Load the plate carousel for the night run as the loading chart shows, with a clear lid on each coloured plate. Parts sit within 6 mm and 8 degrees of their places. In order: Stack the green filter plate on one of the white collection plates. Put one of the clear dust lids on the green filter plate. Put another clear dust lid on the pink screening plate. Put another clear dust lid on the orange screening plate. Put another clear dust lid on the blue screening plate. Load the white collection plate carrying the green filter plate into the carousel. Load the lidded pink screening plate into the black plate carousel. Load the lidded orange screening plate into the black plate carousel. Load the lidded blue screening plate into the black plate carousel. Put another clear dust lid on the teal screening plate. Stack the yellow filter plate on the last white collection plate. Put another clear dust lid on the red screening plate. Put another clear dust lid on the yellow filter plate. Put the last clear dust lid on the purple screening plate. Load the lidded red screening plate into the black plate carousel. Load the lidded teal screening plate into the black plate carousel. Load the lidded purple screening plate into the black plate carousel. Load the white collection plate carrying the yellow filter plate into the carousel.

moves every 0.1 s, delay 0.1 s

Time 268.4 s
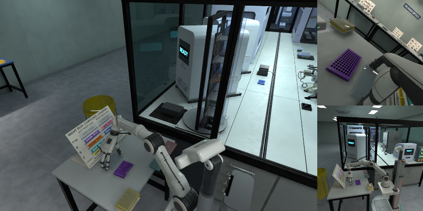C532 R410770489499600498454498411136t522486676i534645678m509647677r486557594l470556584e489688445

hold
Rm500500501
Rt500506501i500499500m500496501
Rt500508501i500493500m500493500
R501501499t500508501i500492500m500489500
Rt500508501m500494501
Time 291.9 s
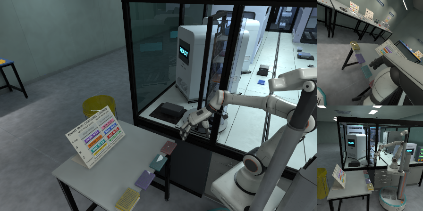C532 R562699476499600500400499495136t521487676i534646678m509646678r486557594l470555584e646610397

B466457462
B469461465
B473465470
B477471475
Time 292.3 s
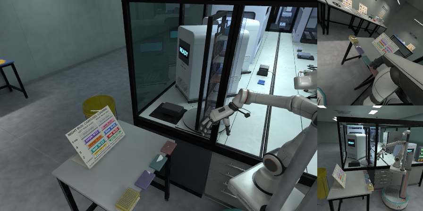C532 R595699482499600500400499506136t521487676i534646678m509646678r486557594l470555584e667610394

B481476479
B486482484
B491488490
B496495495
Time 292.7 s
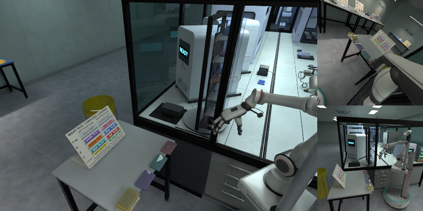C532 R607699483499600500401499511136t521487676i534646678m509646678r486557594l470555584e677610391

hold
hold
hold
hold
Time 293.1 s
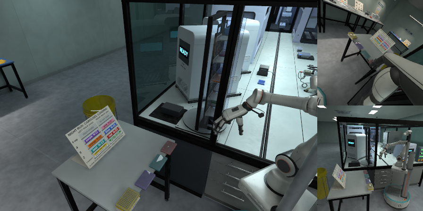C532 R607699483500600500401500511136t521487676i534646678m509646678r486557594l470555584e678610391

R496503501503497498500t500504501i500499500m500499500
R490507503506494495500t500510501i500493500m500493500
R484512504510490492500t500514501i500488500m500489500
R479515505513487490500t500511500i500489500m500489500
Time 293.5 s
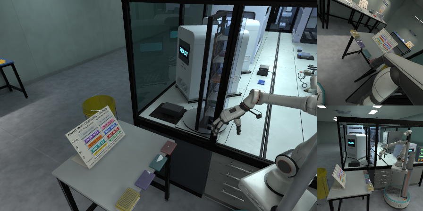C532 R602703485509599512400509500116t521499677i534635678m509637678r486557594l470555584e679610395

R476518505515485489500t500509500i500489500m500488500
R475519506517484489500t500510500i500489500m500488500
R475519506517483490500t500510500i500489500m500488500
R475520506517483490500t500509500i500489500m500488500
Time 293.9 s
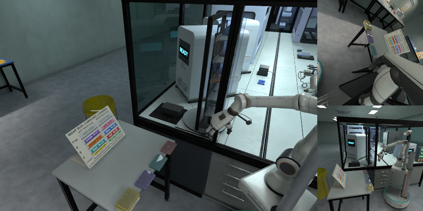C532 R591711489520590539406529481089t521511677i534622678m509622678r486557594l470555584e678608405

R476522506517483490500t500508500i500489500m500488500
R476522506516483490500t500508500i500489500m500488500
R476522506516482490500t500508500i500488500m500488500
R477521507516481491500t500509500i500490500m500495500
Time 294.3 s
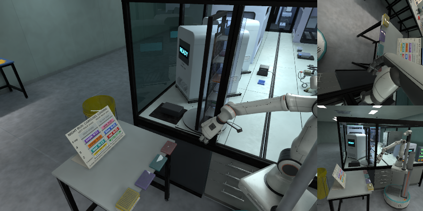C532 R582719492522576561418548470067t521520677i534609678m509608678r486557594l470555584e669607415

R478521507516481491500t500509500i500494500m500494500
R479521507516482491500t500500499m500498499
R479522508515481490500t500503499i500496499m500494499r500501497l501501498
R479522508515481490500t500504500i500499500m500499500r500501500l501500500
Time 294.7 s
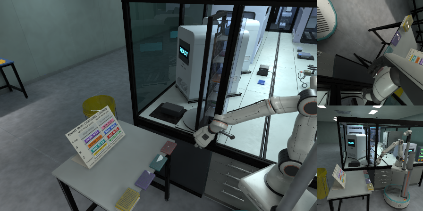C532 R571728497513556582436568463056t521525676i534602678m509603677r486557593l470556584e656608421

R479522509515480490500t500503500i500499500
R480522509515480490500t500505500i500499500m500499500r500500497l500500498
R480523510515480491500t500501500i500501500m500499500r500500501l500500501
R480524510514480491500t500501500i500501500m500501500r500500501l500500501
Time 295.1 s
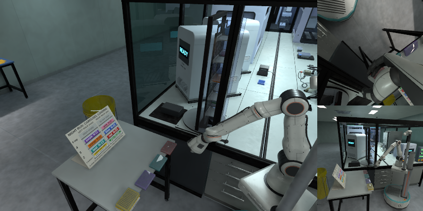C532 R560737502495535593459584466049t521531677i534601678m509601678r486557592l470556583e641612426

R480524510514480491500m500501500
R481523511515479491500
R482522512515479491500
R483522513514480491500
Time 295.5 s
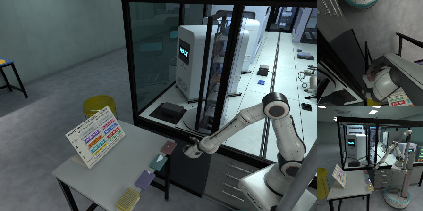C532 R549747507470517594480595477050t521531677i534602678m509602678r486557594l470556585e626619431

R484520512513481492500
R485518511512482493500
R486518510511484494500
R486518510509486495500
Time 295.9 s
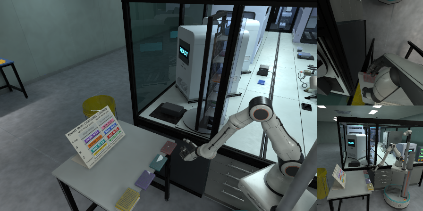C532 R539756512446503584497600494050t521531677i534602678m509602678r486557594l470556585e615627437

R488517508507489496500
R489515507505492498500
R493511506502496499500
R497506505
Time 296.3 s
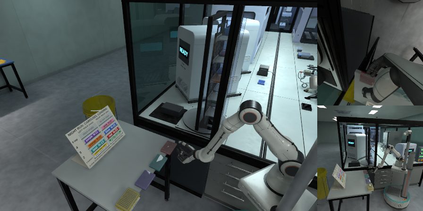C532 R534761514439500579500600500050t521531677i534602678m509602678r486557594l470556585e609635442

R500502502
hold
hold
hold
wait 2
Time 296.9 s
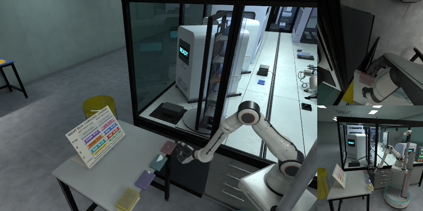C532 R534762514439500579500600500050t521531677i534602678m509602678r486557594l470556585e609635442

hold
hold
hold
R502498500
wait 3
R500507499t500505500i500495500m500495500
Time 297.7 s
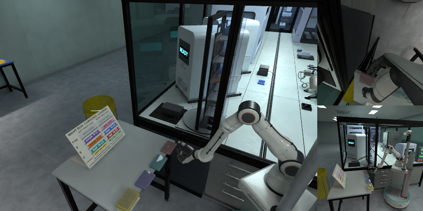C532 R534762515439500579500600500050t521531677i534602678m509602678r486557594l470556585e609635442

R499516499
R497520500t500505500i500495500m500495500
R495519502t500504500i500496500m500496500
R490512505t500502500i500499500m500499500
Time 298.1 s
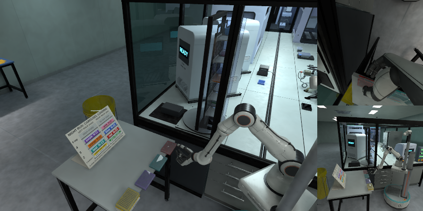C532 R532770515439500579500600500038t522536677i534596678m509596678r486557594l470556585e604642444

R487505508t500509498i499495499m500496499r500500497l500500498
R487500508t500501500i500499500m500499500r500499500l501500500
R488499507t500506499i500496499m500497499r500500499l501500499
R491498505t500497501i501501501m500501501r500500502l500500501
